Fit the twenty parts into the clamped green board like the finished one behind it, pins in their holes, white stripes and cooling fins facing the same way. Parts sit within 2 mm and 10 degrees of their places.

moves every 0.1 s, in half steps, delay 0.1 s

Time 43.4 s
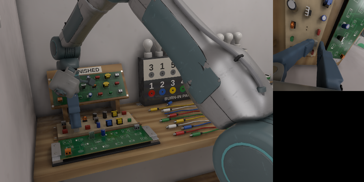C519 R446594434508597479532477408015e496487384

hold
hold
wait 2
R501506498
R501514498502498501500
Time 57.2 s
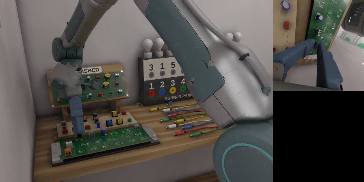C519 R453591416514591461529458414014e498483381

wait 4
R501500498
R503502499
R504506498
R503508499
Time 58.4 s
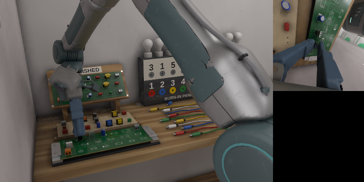C519 R453593416514591461529458414014e498484382

hold
R501500498500500500510
R501502498500500500506
hold
hold
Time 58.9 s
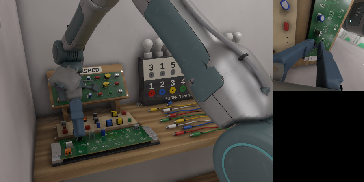C519 R453593416514591461529458414021e498484382

hold
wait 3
R501494498
R501488498
R503484499
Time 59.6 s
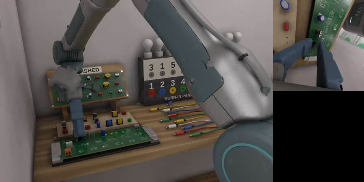C519 R453593416514591461529458414020e498484382

R502482501500504500500
R502486513500518500500
R502490529502534501500
R504494553503558502500
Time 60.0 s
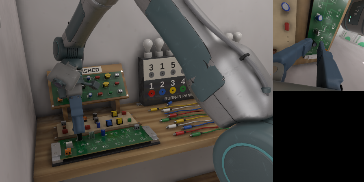C519 R453590417512591460525458413020e499483381

R503496571506580501500
R502498584507596500500
R501498589507600500500
R504498593505602499500
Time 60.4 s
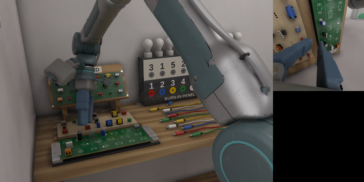C519 R453590430492592462479461410020e505483387

R506498594506602497500
R506500589506594497500
R504502576506584497500
R504504556505562496500
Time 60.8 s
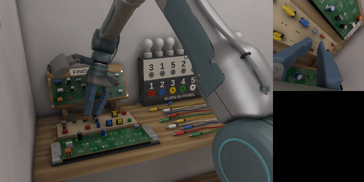C519 R454590448474594477425465443020e511483390

R502504536504540498500
R500502516503518499500
hold
hold
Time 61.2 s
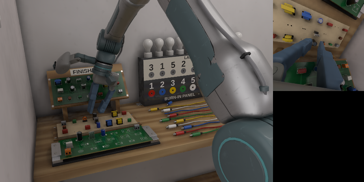C519 R455592457470595488410468469020e513484391

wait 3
R499496497
hold
hold
R499498497
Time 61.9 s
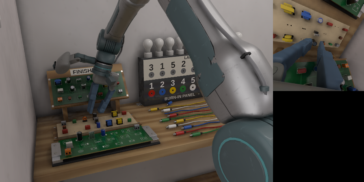C519 R454591457470595488411468469020e513484391

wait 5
R501506498
R501514498
R501518498
R501512498
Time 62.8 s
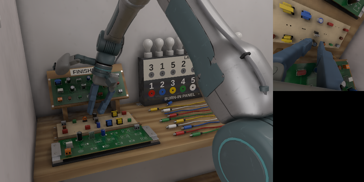C519 R454593457470595488411468469020e512484392

R502506497
R502502497
R499500497
hold
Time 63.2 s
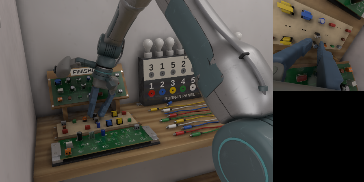C519 R454595457470595488411468469020e512485392

R499498497500500500489
R501498498
hold
hold
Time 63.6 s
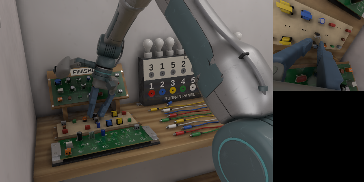C519 R454595457470595488411468469016e512485392

hold
hold
R501498498502500501494
R501498498502500501504
hold
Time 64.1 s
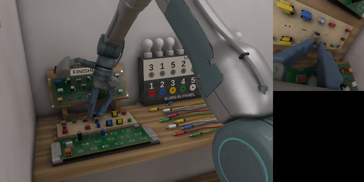C519 R454595457469595489411467469015e512485392

hold
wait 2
R499486497
R501474494
R500460484
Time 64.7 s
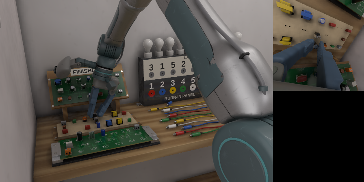C519 R454595457469595489411467469015e512485392

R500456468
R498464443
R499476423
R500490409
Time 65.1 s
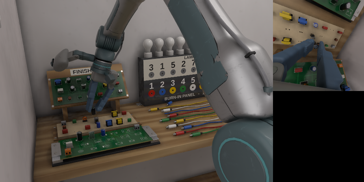C519 R454588451469595489411467469015e514479386

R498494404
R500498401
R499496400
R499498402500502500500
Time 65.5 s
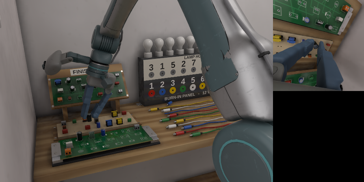C519 R454587433469595490411468469015e516471374

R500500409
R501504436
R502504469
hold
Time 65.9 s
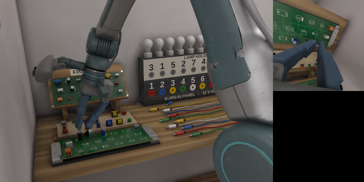C519 R453587416469595490410468470009e518465364

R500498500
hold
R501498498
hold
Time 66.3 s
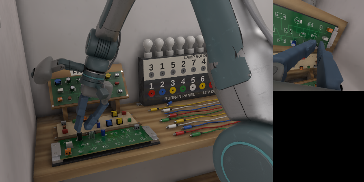C519 R453588415469595490410468470009e517465364

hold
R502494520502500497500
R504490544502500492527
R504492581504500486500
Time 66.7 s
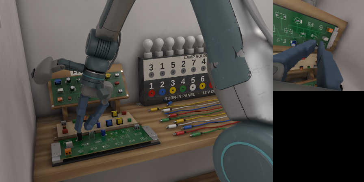C519 R453588416470595490410468470009e517465365

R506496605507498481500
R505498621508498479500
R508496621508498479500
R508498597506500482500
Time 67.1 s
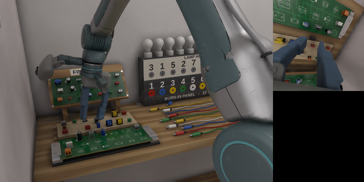C519 R454587435481598493407480468036e513472375

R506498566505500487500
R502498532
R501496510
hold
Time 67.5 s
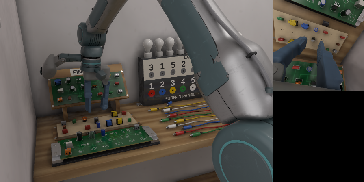C519 R456587450491599495406490467036e509479383

hold
hold
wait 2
R501498487
R500498472499500502478
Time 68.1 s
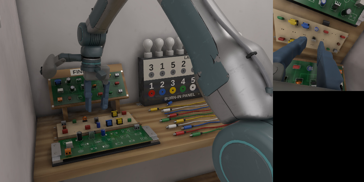C519 R456587450491599496406490467036e509479383

R499502451
R500508437501500503500
R500520428500500504500
R500530428
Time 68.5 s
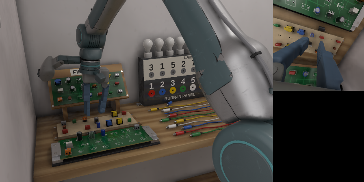C519 R455588442490599496406489467020e510475378

R501534443
R500526461499500502500
R502514480
hold
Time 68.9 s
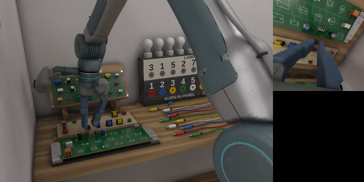C519 R455594431488599496406487468014e510473374

hold
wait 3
R500498500
hold
hold
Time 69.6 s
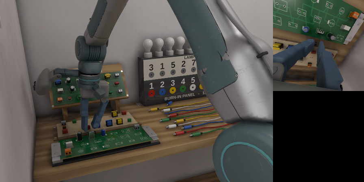C519 R455595430487599495406487468014e510473374

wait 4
R503504499
R503512499
R501516498
R501514498
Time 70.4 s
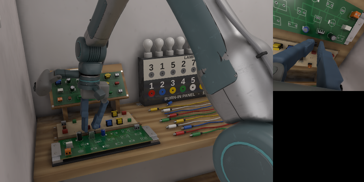C519 R455596430488599495406487468014e509473375

R501508498
R503506499
R504502500
R507500500
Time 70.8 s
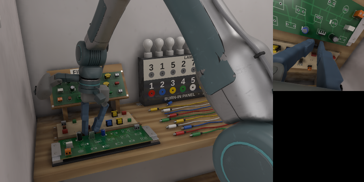C519 R455599431487599495406487468014e508474376

R511498502
R515498502501500498500
R522498506
R528498507500500496500
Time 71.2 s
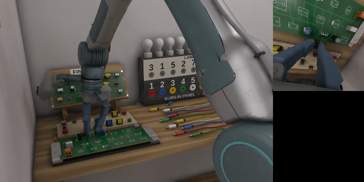C519 R457599431488599495406487468014e509474376

R535498511500500496500
R539498513501500494500
R546498516503500495500
R551496516503500495500
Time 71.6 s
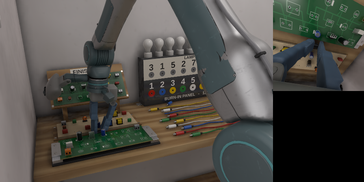C519 R463599433491599496406490468014e511474377

R553496517
R553498517500500496500
R553500517
R553498517
